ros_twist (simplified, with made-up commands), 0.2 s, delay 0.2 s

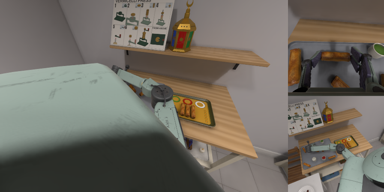R 505 744 49, 65 40 -65, 58 -81 9, 84. Base. Head 58 42. Camera 200 71 514, 39 63 -67, 85 -53 0

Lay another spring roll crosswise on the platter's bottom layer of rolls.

twist: {linear: {x: 0.076, y: -0.208, z: 0.037}, angular: {x: 0.00, y: 0.02, z: 0.01}}
gripper: {position: 0.083}
cmd_vel: {linear: {x: 0.000, y: 0.000}, angular: {z: 0.00}}
head: {pan: 0.00, tilt: 0.00}
